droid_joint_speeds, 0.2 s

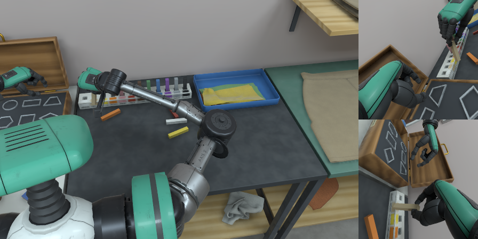R joints 110 45 -76 107 62 -49 -1, 654 -45 926, 59 -2 -81, 40 88 27, 3, tips 16 34 124, 16 60 125, 7 44 68, -10 41 61, -21 40 55. L joints 129 54 -106 88 133 -30 -36, 695 143 926, 31 -36 -88, -57 67 -47, 12, tips 15 -28 125, 16 -67 126, 6 -43 74, -10 -40 66, -22 -39 59. Torso joints 92. Base. Camera -183 -200 1593, 69 -13 -72, -18 -98 1

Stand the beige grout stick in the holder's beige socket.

[0.02, -0.09, -0.09, -0.08, -0.11, 0.17, -0.49, 1.00, 0.000, 0.000, 0.000, 0.000, 0.000, 0.000, 0.000, 0.000, 0.000, 0.000, 0.000, 0.000, 0.000, 0.000, 0.000, 0.00, 0.00, 0.00, 0.00, 0.00, 0.00, 0.00, 0.87, 0.000, 0.000, 0.000, 0.000, 0.000, 0.000, 0.000, 0.000, 0.000, 0.000, 0.000, 0.000, 0.000, 0.000, 0.000, 0.000, 0.000, 0.000, 0.00]
